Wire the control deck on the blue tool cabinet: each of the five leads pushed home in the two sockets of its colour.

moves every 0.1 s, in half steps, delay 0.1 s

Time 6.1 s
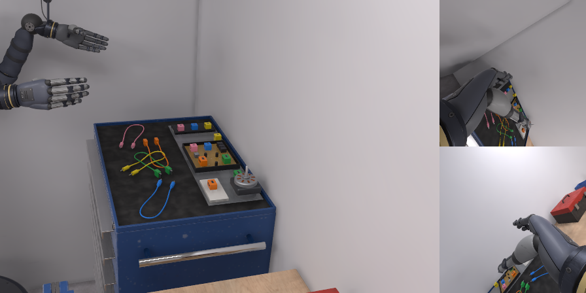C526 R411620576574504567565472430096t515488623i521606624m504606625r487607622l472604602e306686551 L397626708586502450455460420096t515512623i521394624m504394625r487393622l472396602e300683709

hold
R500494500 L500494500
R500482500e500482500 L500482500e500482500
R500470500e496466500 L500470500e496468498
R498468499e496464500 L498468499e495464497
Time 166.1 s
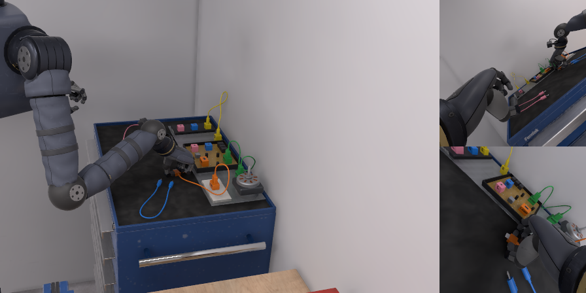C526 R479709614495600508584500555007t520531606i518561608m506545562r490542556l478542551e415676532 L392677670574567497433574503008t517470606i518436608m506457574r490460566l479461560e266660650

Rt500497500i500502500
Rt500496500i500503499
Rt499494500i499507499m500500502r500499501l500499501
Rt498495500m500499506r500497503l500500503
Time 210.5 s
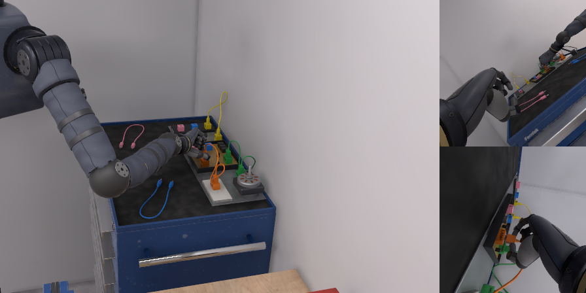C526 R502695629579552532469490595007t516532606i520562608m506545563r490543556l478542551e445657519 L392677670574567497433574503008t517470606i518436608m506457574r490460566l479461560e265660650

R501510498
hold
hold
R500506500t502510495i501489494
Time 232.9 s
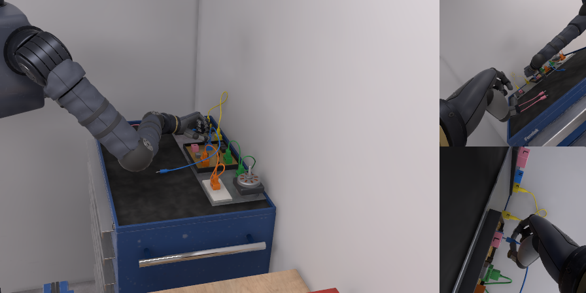C526 R505693656591538484520492598000t515535606i519555609m507545563r490544556l478542551e453662561 L392677670574567497433574503008t517470606i518436608m506457574r490460566l479461560e266660650

hold
hold
hold
hold
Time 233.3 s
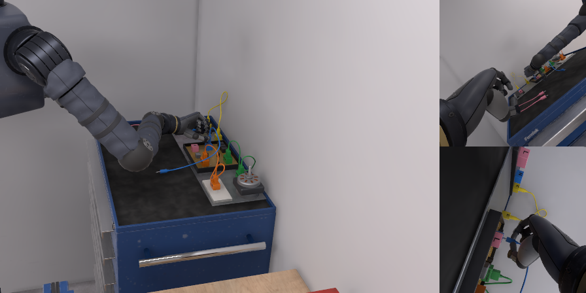C526 R505693656591538484520492598000t515535606i519555609m507545563r490544556l478542551e453662561 L392677670574567497433574503008t517470606i518436608m506457574r490460566l479461560e266660650

hold
hold
hold
R498508499t503520488i504480484
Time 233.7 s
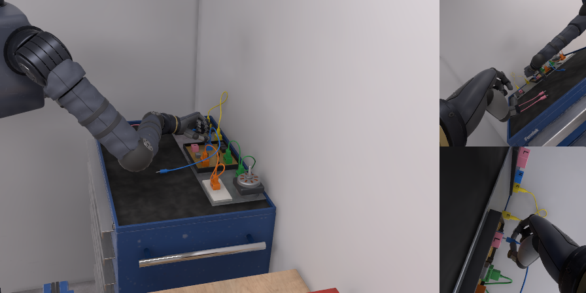C526 R505693656591538484520492598000t515535606i519555609m507545563r490544556l478542551e453662561 L392677670574567497433574503008t517470606i518436608m506457574r490460566l479461560e266660650

R498510499t505527481i506474476
R498512499t506528479i507473474
R499514497t506529479i507472474
R499516497502500501500i507472473
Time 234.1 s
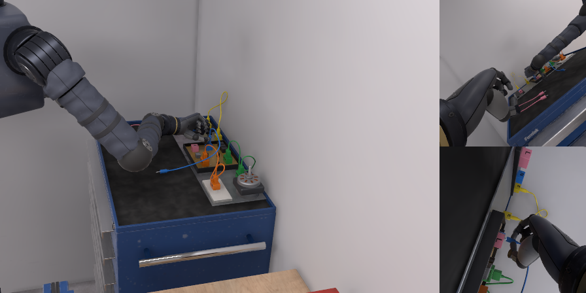C526 R505694656591538484520491598000t515536606i519556609m507545563r490544556l478542551e453662561 L392677670574567497433574504008t517470606i518436608m506457574r490460566l479461560e266660650

R498518499
R498520499
R501522498
R501522498t507526481i507470472
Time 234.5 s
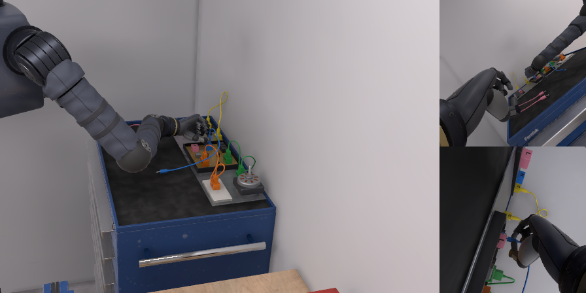C526 R505695655591538485520490597000t513538606i518557609m507545563r490544556l478542551e453663561 L391677670574567497433574504008t517470606i518436608m506457574r490460566l479461560e266660650

hold
hold
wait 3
R500510500t504514492i504482489
R500506500t500501500i500499500
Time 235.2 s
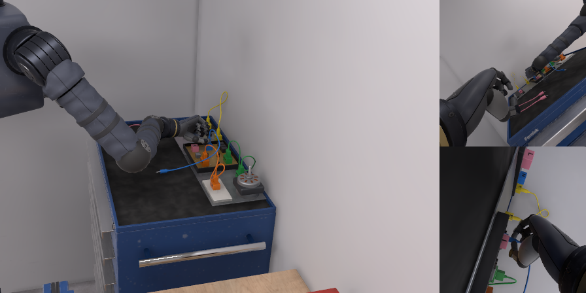C526 R505696655591538485520490597000t513538606i519557609m507545563r490544556l478542551e452663561 L392677670574567497433574503008t517470606i518436608m506457574r490460566l479461560e266660650

R501502498t500499500i500502500
R501500498t500498500i500503500
Rt500496499i500504499
R503498499t501493500i499507499m500499503r500499502l500499501
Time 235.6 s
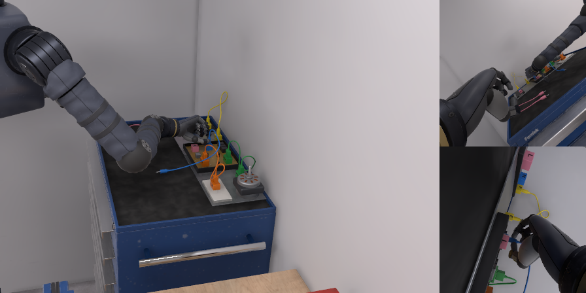C526 R504696655591538485520491597002t513535606i518559609m507545563r490544556l478542551e452663560 L392677670574567497433574503008t517470606i518436608m506457574r490460566l479461560e266660650

Rt503494500i499505499m500499507r500496504l501498505
R500498500t504498500i500502499m500498507r500499504l501499503
Rt503500500m500500506r500498504l501499505
Ri500499500m500500505r500500506l500500503
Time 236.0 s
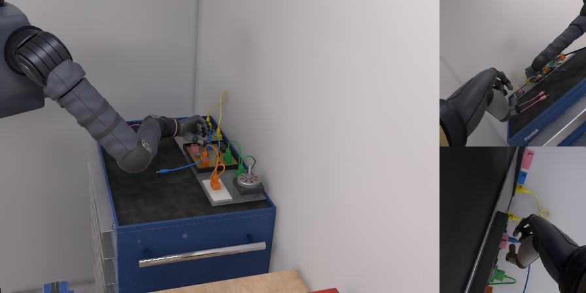C526 R505696655591538485520491597009t516530606i518565608m507543570r490541560l478540554e452663560 L392677670574567497433574503008t517470606i518436608m506457574r490460566l479461560e266660650

hold
Rl500500502
R497498501t501498501i500502500r500500502
R480490503
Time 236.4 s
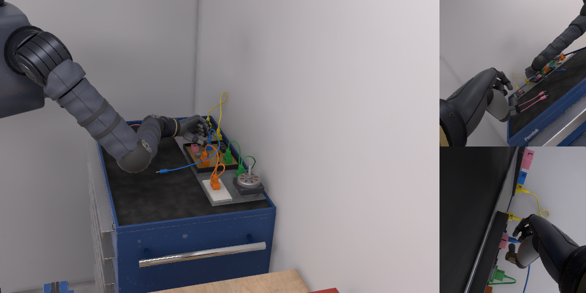C526 R505696655591538485520491597009t517530606i518564608m507543573r490541565l478540558e452663560 L392677670574567497433574503008t517470606i518436608m506457574r490460566l479461560e266660650

R464480503501500503500
R462476500501496510500l501499501
R470474493503494520500
R476476485504490530500e524480465
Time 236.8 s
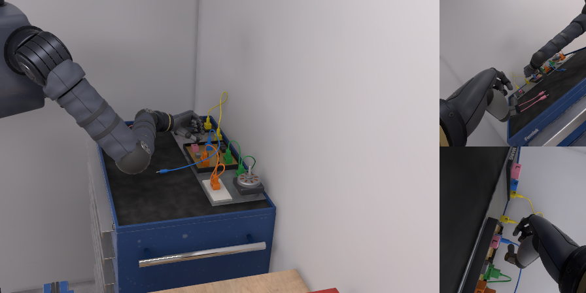C526 R498692656589543487519491598011t518528607i518566608m507543574r490540566l478539559e452663559 L392677670574567497433574503008t517470606i518436608m506457574r490460566l479461560e266660650

R480480478504486539500e533470456
R481484472505484546500e536462447
R481486467504482552500
R482488463503482554500
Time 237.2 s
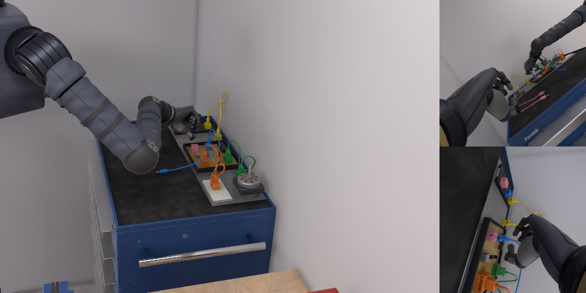C526 R492689651573569497511493599011t518528607i518566608m507543574r490540566l479539560e458657550 L392677670574567497433574503008t517470606i518436608m506457574r490460566l479461560e265660650

R482492458500482555500
R484498457498482554500
R486500458497482555500
R487502457495482556500
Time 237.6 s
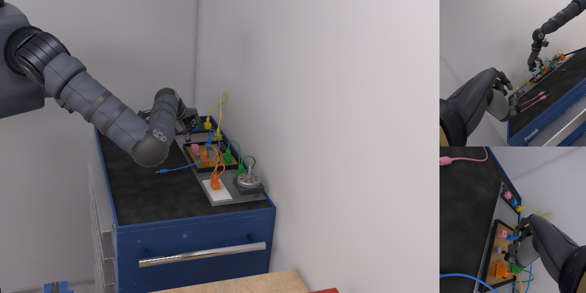C526 R487688642539592504499496600011t518528607i518566608m507543574r490540566l479539560e466645537 L392677670574567497433574503008t517470606i518436608m506457574r490460566l479461560e265660650

R489506458495484556500
R489508458493484555500
R489510458491482554500
R489512462490482552500
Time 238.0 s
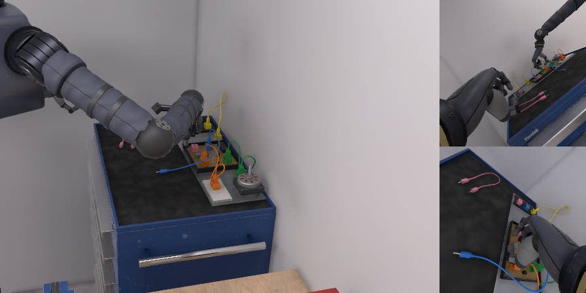C526 R483690632499600502487498599011t518528607i518566608m507543574r490540566l479539560e469636532 L392677670574567497433574503008t517470606i518436608m506457574r490460566l479461560e265660650

R488514464488482551500
R489514467489484546500
R488514471488486539500
R490516476492490527500
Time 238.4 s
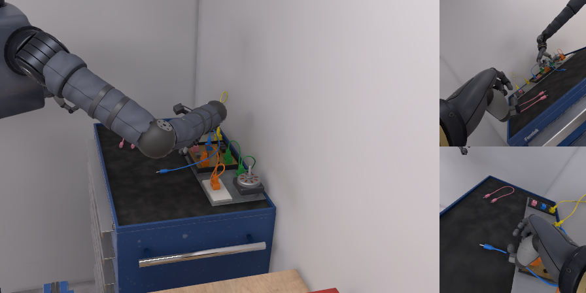C526 R479693624464593491475499597011t518528607i518566608m507543574r490540566l479539560e470638535 L392677670574567497433574503008t517470606i518436608m506457574r490460566l479461560e265660650

R493518483496496516500
R495514488496498507500
R497508494498498504500
hold
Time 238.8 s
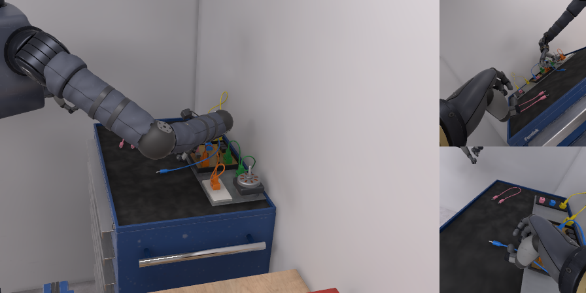C526 R477695620454588486471500596011t518528607i518566608m507543574r490540566l479539560e469640538 L392677670574567497433574503008t517470606i518436608m506457574r490460566l479461560e265660650

R500502500
hold
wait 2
R487510495499498502500
R473522492499496502500
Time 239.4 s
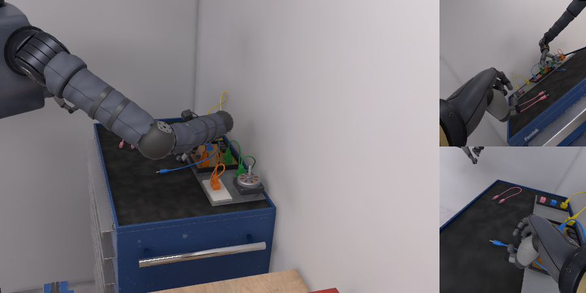C526 R477696620454588486471500596011t518528607i518566608m507543574r490540566l479539560e469640539 L392677670574567497433574503008t517470606i518436608m506457574r490460566l479461560e265660650

R466530491500494500500
R466532491500494500500
R474534493500496500500
R482532495
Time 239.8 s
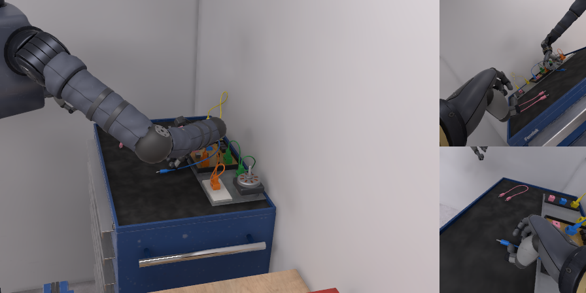C526 R471702618454587484467500594011t518528607i518566608m507543574r490540566l479539560e467642537 L392677670574567497433574503008t517470606i518436608m506457574r490460566l479461560e265660650

R490524497
R496516498
R500510500
R500506500
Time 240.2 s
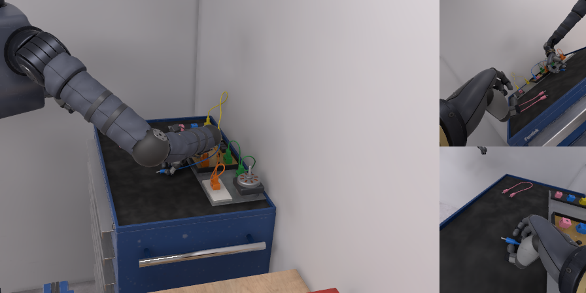C526 R468707617454587484466500594011t518528607i518566608m507543574r490540566l479539560e466645537 L392677670574567497433574503008t517470606i518436608m506457574r490460566l479461560e265660650

R500504500
hold
hold
hold
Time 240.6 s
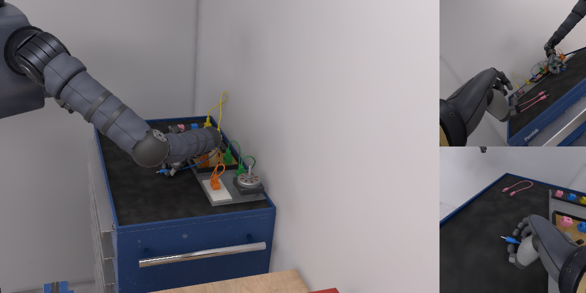C526 R468708617454587484466500594011t518528607i518566608m507543574r490540566l479539560e466645537 L392677670574567497433574503008t517470606i518436608m506457574r490460566l479461560e265660650

hold
Rt500505500i501495500
hold
Ri500495500
Ri500495500
Ri500495500
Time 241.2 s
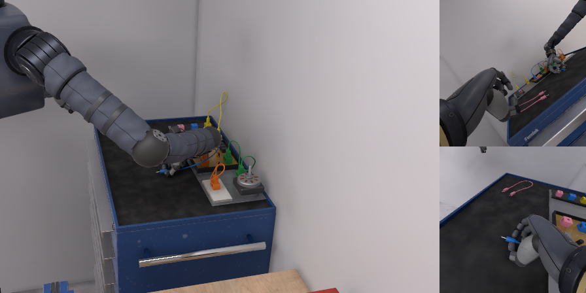C526 R468708617454587484466500594004t518533607i518561608m507543574r490540566l479539560e466645537 L392677670574567497433574503008t517470606i518436608m506457574r490460566l479461560e265660650

Rt500502500i501495500
Ri500499499
Rt500505497i501494497m500500499r500500499l500500499
Rt501511493i502488493m500500497r500500497l500500497
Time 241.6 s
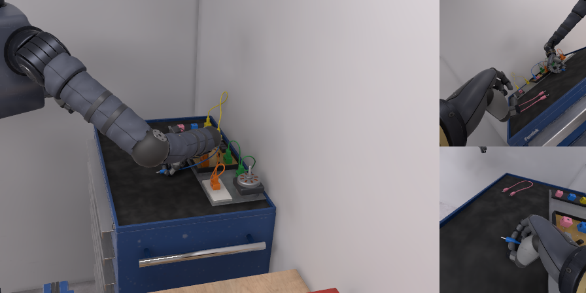C526 R468708617454587484466500594001t518534607i518557608m507543574r490540566l479539560e466645537 L392677670574567497433574503008t517470606i518436608m506457574r490460566l479461560e265660650

Rt501515491i503485491l501500497
Ri503485491m500500497r500500497
Rm500500497r500500497l501501498
Rt502513493i503487492m500500497l501501498
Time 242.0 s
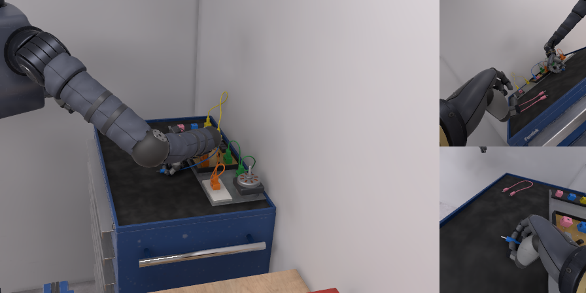C526 R468708617454587484466500594000t518535606i519556608m507543570r490540563l479539556e466645537 L392677670574567497433574503008t517470606i518436608m506457574r490460566l479461560e265660650

Rt501508496i501491495m500500497r500500497l500500498
Rt501506497i502493496m500500497r500500497l500500498
R500490500t501509495i502490494m500500497l500500498
R500474500t501510494m500500497r500501497l500501498
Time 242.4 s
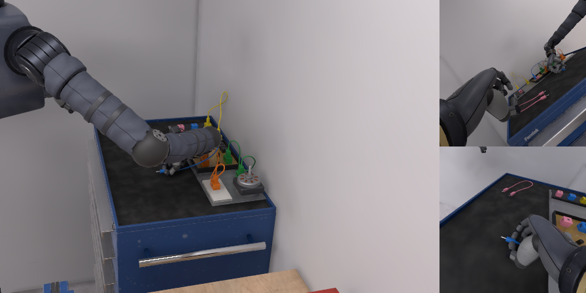C526 R468708617454587484466500594000t518535606i519556608m507543566r490540559l479540554e466645537 L392677670574567497433574503008t517470606i518436608m506457574r490460566l479461560e265660650

R500458504502502492500m500501498
R500446509506504481500l500501499
R502438522510506469500
R503436536514508462500t501510495m500501499r500501499l500501499
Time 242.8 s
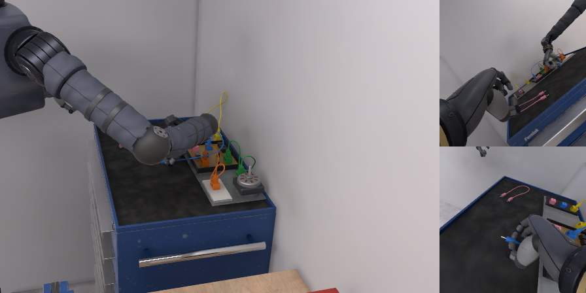C526 R469699619463592487468501595000t518535606i519556608m507544563r490541557l478541552e467641533 L392677670574567497433574503008t517470606i518436608m506457574r490460566l479461560e265660650

R505440553514508458500
R510446569515510451500
R515454581516510450500r499501499
R517462586514510449500t501511494i503489493
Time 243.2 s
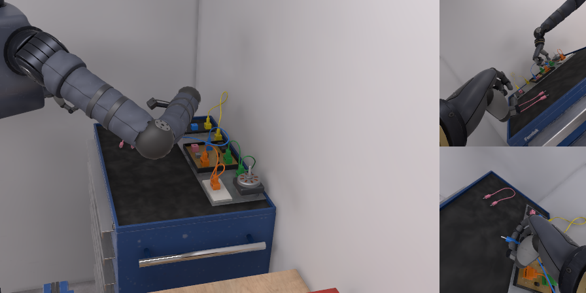C526 R472686632497600500475500597000t518535606i519556608m507545563r490542556l478542551e469636531 L392677670574567497433574503008t517470606i518436608m506457574r490460566l479461560e265660650

R519472590513510446500t501512493i503488492
R520478593513510446500t501515492i503486491r500501500
R520484593513510446500t502517490i504484489
R522490594512510445500t502519489i504482488
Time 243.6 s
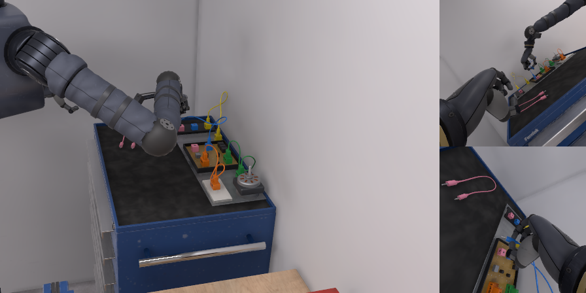C526 R477680653536593509482498598000t518535606i519556608m507545563r490543556l478542551e470641544 L392677670574567497433574503008t517470606i518436608m506457574r490460566l479461560e265660650

R525496593510512444500t503520487i505480486
R525502593507512445500t503521486i505480485
R524508590506510447500
R525512584505510448500e463526585
